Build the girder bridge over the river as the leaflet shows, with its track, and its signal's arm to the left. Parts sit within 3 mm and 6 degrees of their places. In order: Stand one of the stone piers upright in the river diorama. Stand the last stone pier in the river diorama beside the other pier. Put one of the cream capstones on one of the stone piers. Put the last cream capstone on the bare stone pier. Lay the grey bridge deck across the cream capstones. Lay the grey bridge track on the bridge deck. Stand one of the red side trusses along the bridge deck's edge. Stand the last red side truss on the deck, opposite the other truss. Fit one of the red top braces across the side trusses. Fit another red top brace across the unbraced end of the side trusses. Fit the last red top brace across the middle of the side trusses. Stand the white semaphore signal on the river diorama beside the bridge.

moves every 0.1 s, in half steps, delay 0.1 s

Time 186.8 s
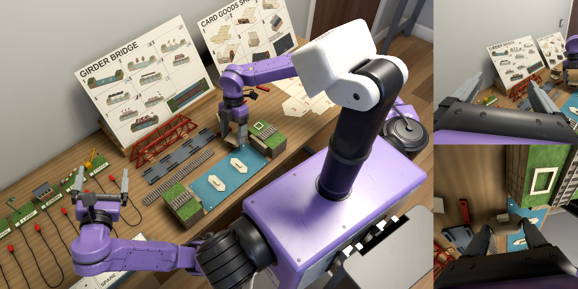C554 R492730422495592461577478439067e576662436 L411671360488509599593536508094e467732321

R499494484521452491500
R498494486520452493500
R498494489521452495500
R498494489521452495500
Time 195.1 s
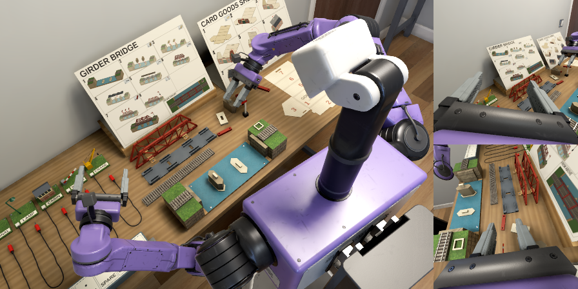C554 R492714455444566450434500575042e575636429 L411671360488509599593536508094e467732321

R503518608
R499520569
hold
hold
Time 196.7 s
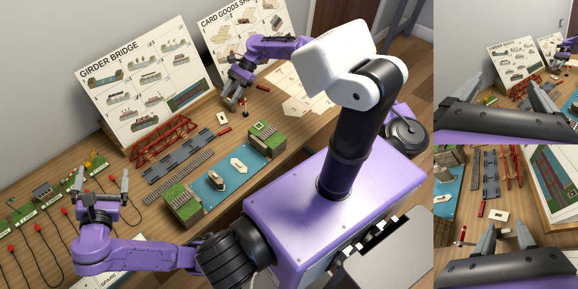C554 R488729468445568452434500575042e565658432 L411671360488509599593536508094e467732321

hold
R500502500501500498467
hold
hold
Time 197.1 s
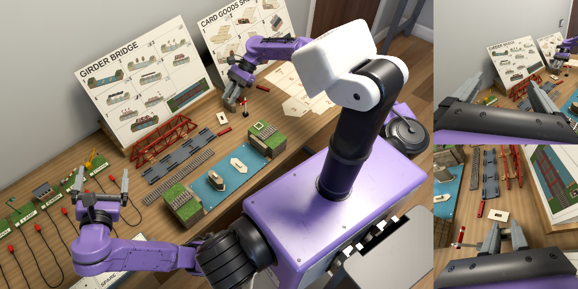C554 R488729468445568452434500575019e564659432 L411671360488509599593536508094e467732321

hold
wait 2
R498482499
R496464495
R489446475
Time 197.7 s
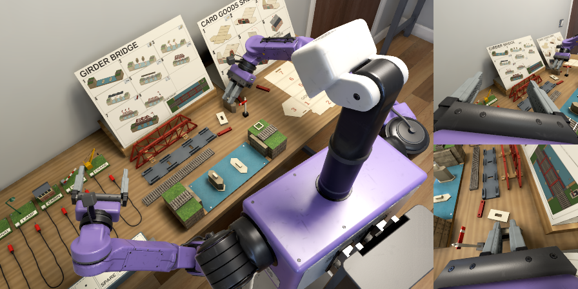C554 R488728468445569452434500575019e564658432 L411671360488509599593536508094e467732321

R483442448
R481448414
R486458391
R495472375
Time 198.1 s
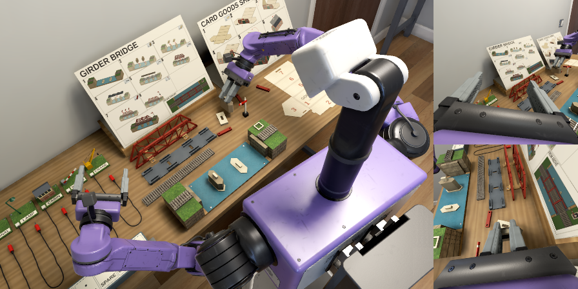C554 R485720459445569452434499575019e566647431 L411671360488509599593536508094e467732321

R503480366
R510488364497502500500
R516492363
R521498362
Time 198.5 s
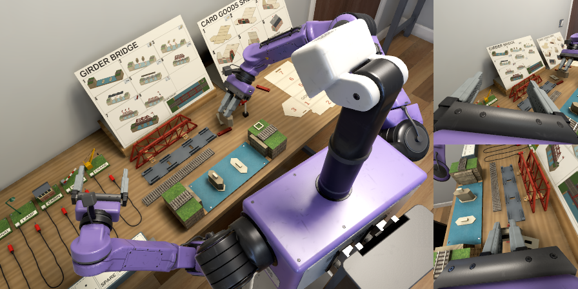C554 R485717438444568453435499576019e571632426 L411671360488509599593536508094e467732321

R523502363
R528506367
R529510372500500500500
R530514388
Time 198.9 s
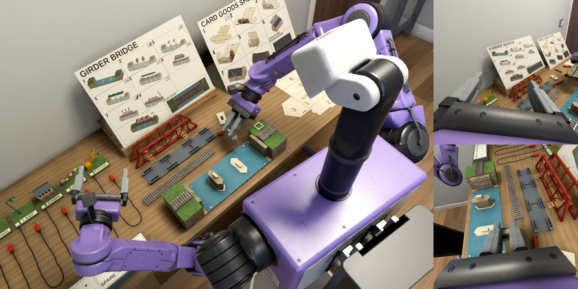C554 R488717416444568453435500576019e576623422 L411671360488509599593536508094e467732321

R527518406
R521522426
R517526446
R512520467
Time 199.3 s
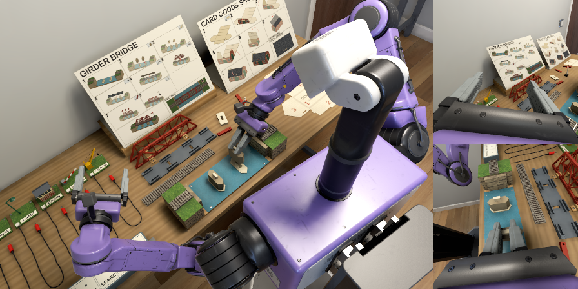C554 R492720402444568453435500576019e580621421 L411671360488509599593536508094e467732321

hold
hold
hold
hold
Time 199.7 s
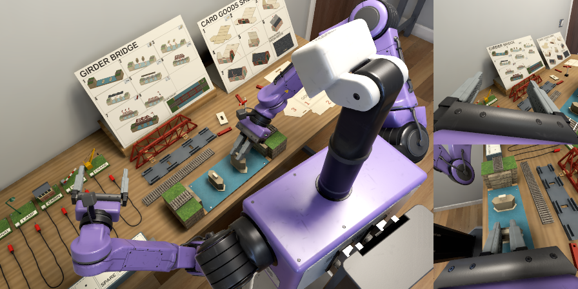C554 R494722398444568453435500576019e580622422 L411671360488509599593536508094e467732321

R500502500501500498500
R500506500
R500508500
R500512500
R500516500
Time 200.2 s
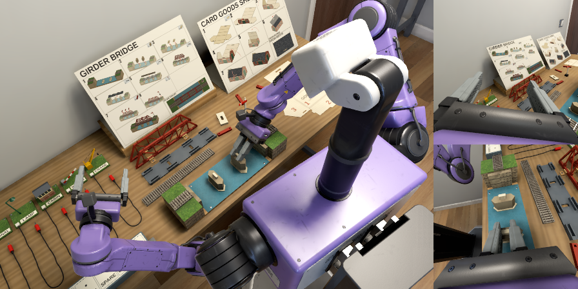C554 R494723398445569453435500576019e580622422 L411671360488509599593536508094e467732321

R502520501
R502516501
hold
hold
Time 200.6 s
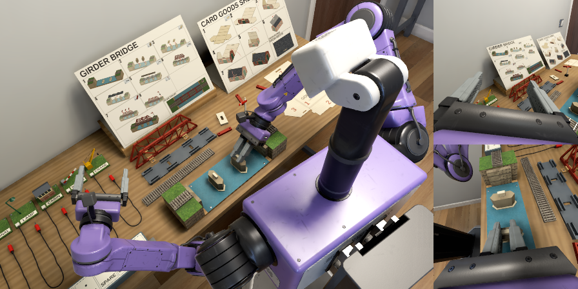C554 R494726399444569453435500576019e579624423 L411671360488509599593536508094e467732321

hold
hold
R500504500501500498515
hold
hold
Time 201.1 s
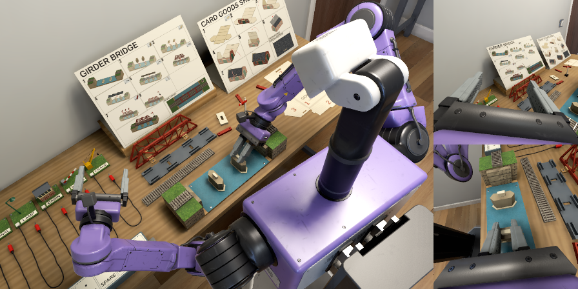C554 R494726399444568453435500576034e579625424 L411671360488509599593536508094e467732321

hold
hold
hold
R508484506
R518466516500502500503
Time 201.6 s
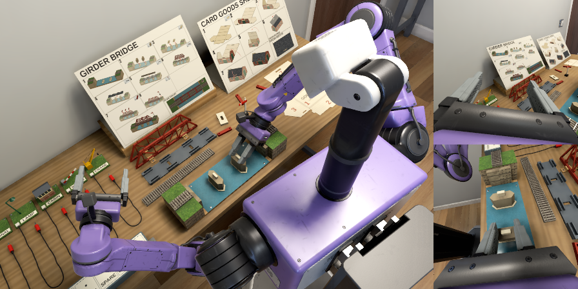C554 R494726399445569453435500576034e579624423 L411671360488509599593536508094e467732321

R535450533499506502500
R553446553499510502509
R572454577499516502500
R585464594499522502507
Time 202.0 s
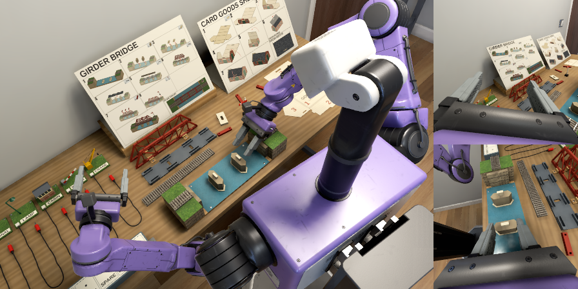C554 R501718406442568456439500579045e588618420 L411671359488509599593536508094e467732321

R592474604498528503500
R594482608496532502500
R595488611498536503500
R595494614498540503500
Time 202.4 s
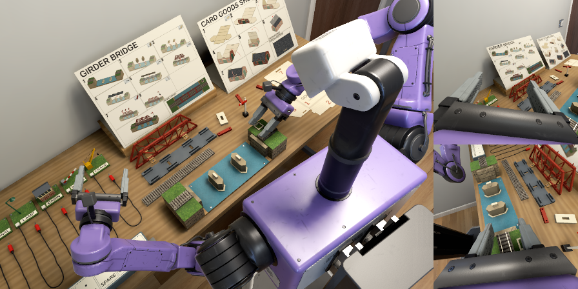C554 R514714421435567463451500587052e600617418 L411671360488509599593536508094e467732321

R597498615498540503500e574506480
R598500616498542503500e569508481
R597502618499544504500e563510482
R597504618499544504500
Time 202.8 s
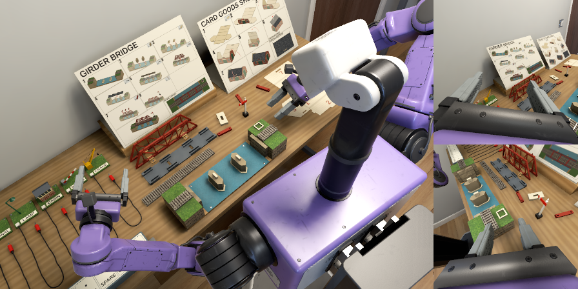C554 R529714439427565478471500596052e613617415 L411671360488509599593536508094e467732321

R599506619499546504500
R598506621499546504500
R598508621501546506500
R599510619501546506500
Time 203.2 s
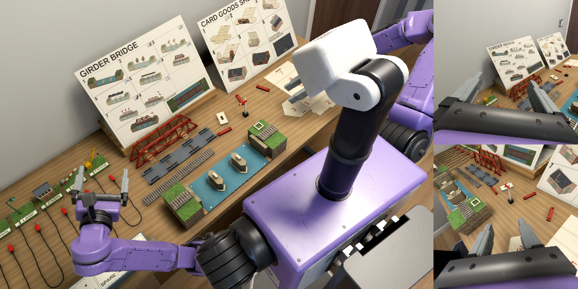C554 R544714458422562496496500600052e623620413 L411671360488509599593536508094e467732321

R599512619502546504500
R599512619502546504500
R599514619502544504500
R599514622502544504500
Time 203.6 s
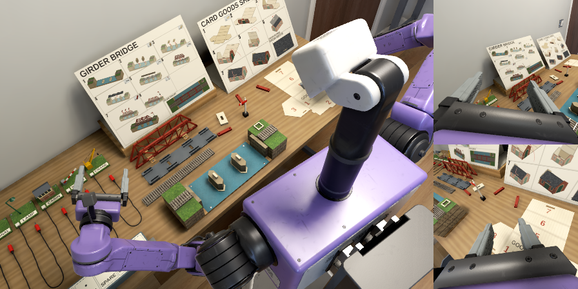C554 R560716477422560516521500598052e629625412 L411671360488509599593536508094e467732321

R601516620502542504500
R599518619502540504500
R597520618502538504500
R596522619502536504500
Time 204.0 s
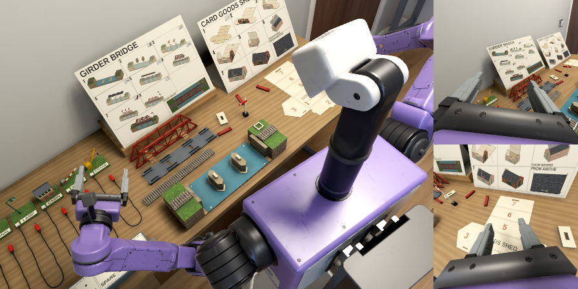C554 R576718496426558534542500591052e633631415 L411671360488509599593536508094e467732321

R594524618503534502500
R590528618503530502500
R578534607
R560536591502512501500
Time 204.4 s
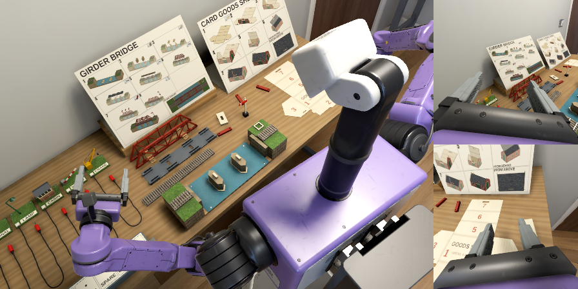C554 R590722515432556547557500582052e633641420 L411671360488509599593536508094e467732321

R537530561
R518518533
R506506512
hold
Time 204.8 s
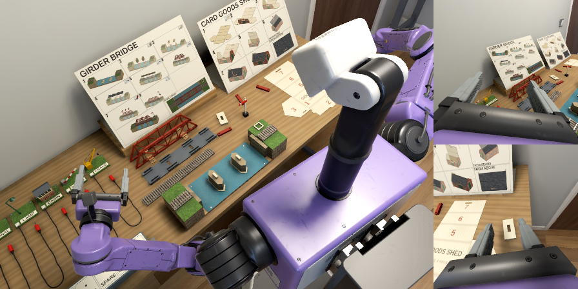C554 R597727524433556549560500580052e629651426 L411671360488509599593536508094e467732321

hold
hold
R489526509
R479548519
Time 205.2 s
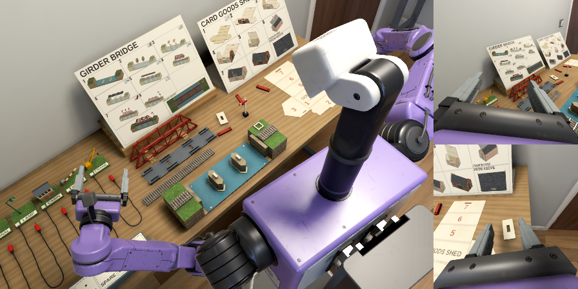C554 R597727524434556550560500580052e629652426 L411671360488509599593536508094e467732321

R472562522
R473558520
R478544516
R485530511
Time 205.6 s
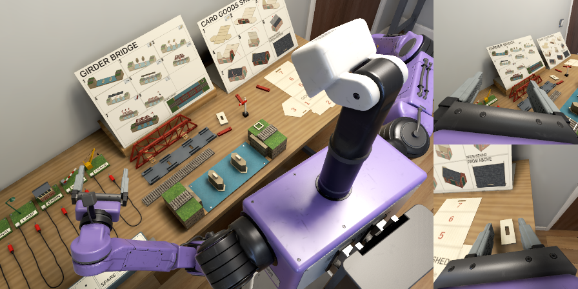C554 R592737528433556549560500580052e623660431 L411671360488509599593536508094e467732321

R491518506
hold
hold
R500500500500500500465
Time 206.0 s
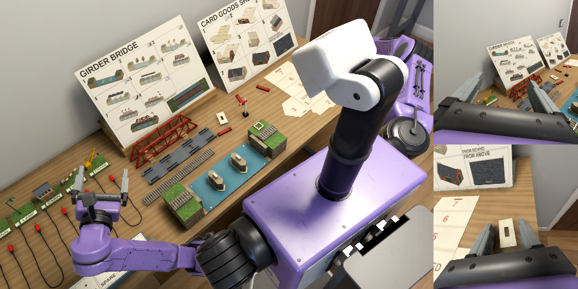C554 R591739529434556550560500580052e622662432 L411671360488509599593536508094e467732321

hold
hold
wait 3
R495480504
R487458508
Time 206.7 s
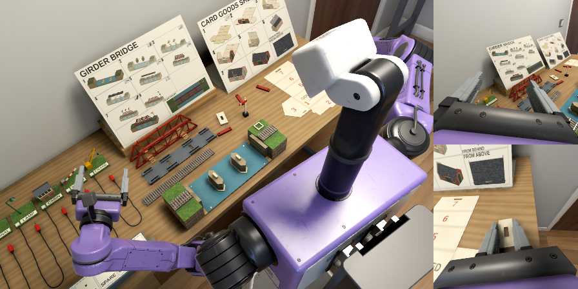C554 R591739529434556550560500580029e621662432 L411671360488509599593536508094e467732321

R460440511
R433432508500502497500
R404428497
R387430482500504500500
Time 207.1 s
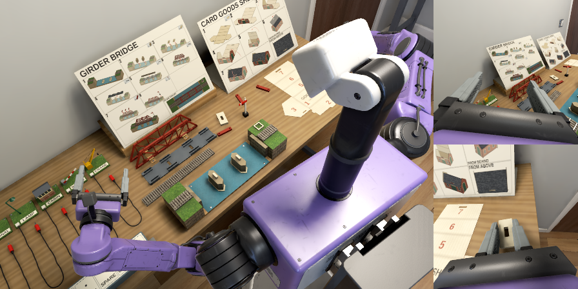C554 R587731530434556550560500580029e621657431 L411671360488509599593536508094e467732321

R378434463500504500500
R374442448500504500500
R377448435500504500500
R381454423500504500500
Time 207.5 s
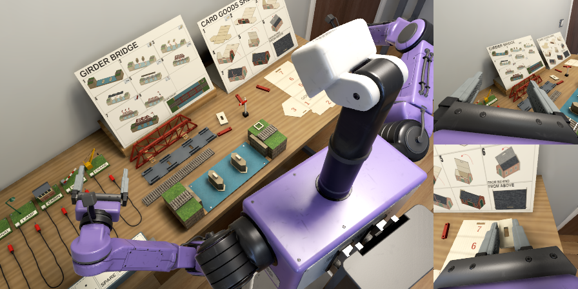C554 R568721526435556551562500578029e619644429 L411671360488509599593536508094e467732321

R385460414500506500500
R389466404500506500500
R392474397500506500500
R397478390497506500500
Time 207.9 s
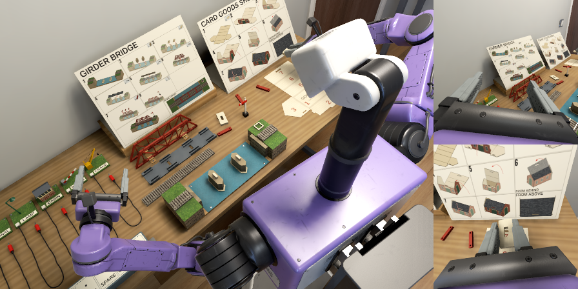C554 R549714513437556554565499576029e621636425 L411671360488509599593536508094e467732321

R402480387497506500500
R409482384500506500500
R414484380500506500500
R419488377502506501500
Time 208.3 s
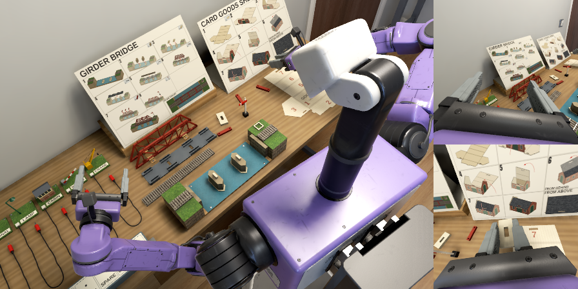C554 R533711496439557555567500574029e628641423 L411671360488509599593536508094e467732321

R423490375502506501500
R425496371502506501500
R428500368500506500500
R432504366499506502500
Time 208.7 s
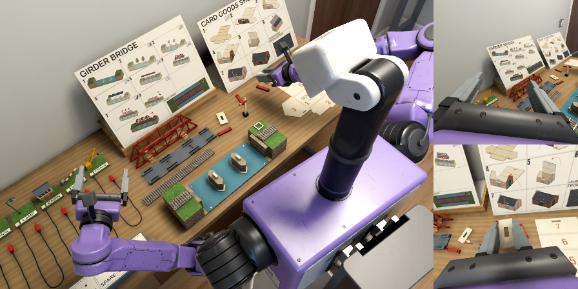C554 R520709476441556558570499572029e627644425 L411671360488509599593536508094e467732321

R436506364499506502500
R440508362499506502500
R444510360500506500500
R446514360500506500500
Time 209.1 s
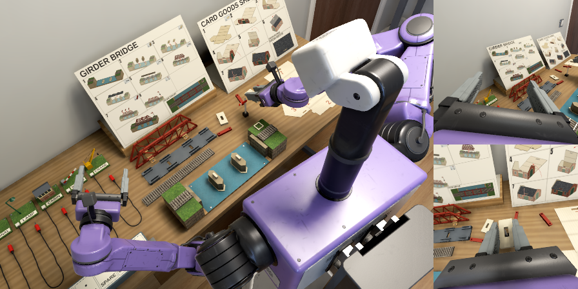C554 R509710454443556560572500569029e615641430 L411671360488509599593536508094e467732321

R449516359500506500500
R452518359e344472493
R458522358500504500500
R462526361500504500500
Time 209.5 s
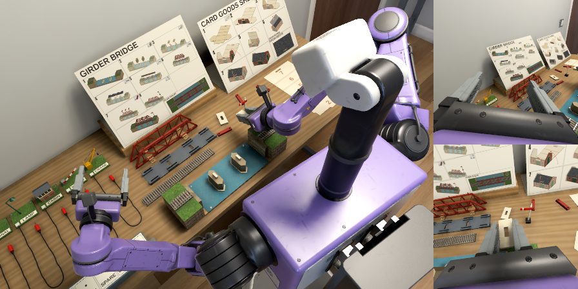C554 R501712432445556562575500567029e593636431 L411671360488509599593536508094e467732321

R470528374
R477528389
R485530412
R492528433
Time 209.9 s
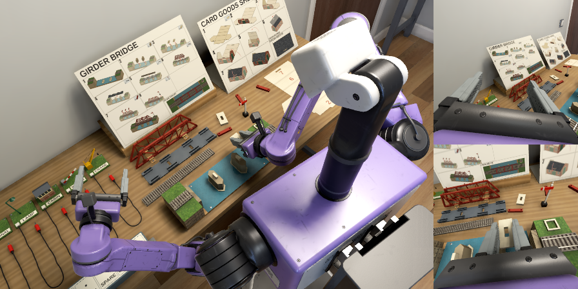C554 R495717411446556563576500565029e568635426 L411671360488509599593536508094e467732321

R496522458
hold
hold
hold
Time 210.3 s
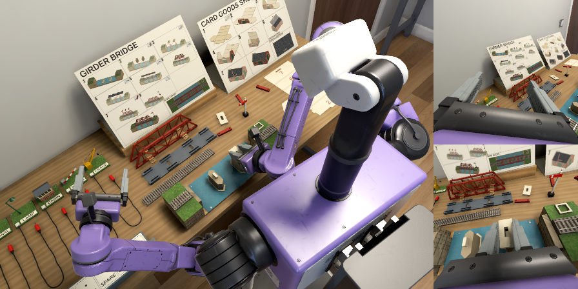C554 R494720402446556563576500565029e558637423 L411671360488509599593536508094e467732321

hold
R500502500498502499500
R500506503
R500510503
R500512503
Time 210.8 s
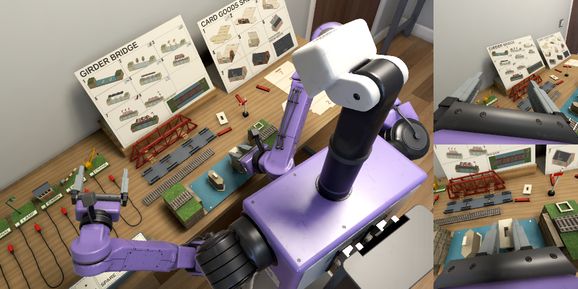C554 R494721402447556563576500565029e558637423 L411671360488509599593536508094e467732321

R500516500
R500518500
R500522500
R500520500
